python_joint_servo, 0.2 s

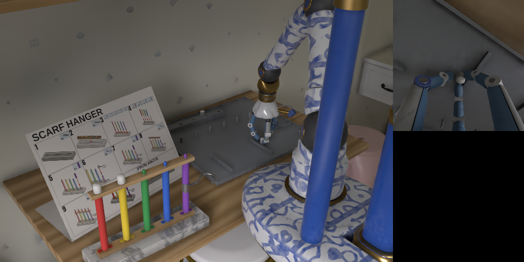R joints 44 37 22 115 -24 33 -94, 437 -179 31, 0 0 -100, 1 100 0, 24, tips 0 -20 147, 17 10 147, -17 10 147. Torso joints 587. Base. Camera -531 822 834, 70 -51 -49, -59 -81 0
arm.servo_j([0.761, 0.643, 0.385, 2.006, -0.425, 0.569, -1.647])
arm.gripper.move(0.024)
arm.move_thumb(0.000, -0.020, 0.147)
arm.move_index(0.017, 0.010, 0.147)
arm.move_middle(-0.017, 0.010, 0.147)
torso.move(0.587)
base.move(0.000, 0.000, 0.000)

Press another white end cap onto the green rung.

arm.servo_j([0.761, 0.643, 0.384, 2.008, -0.426, 0.567, -1.646])
arm.move_thumb(0.000, -0.020, 0.146)
arm.move_index(0.017, 0.010, 0.146)
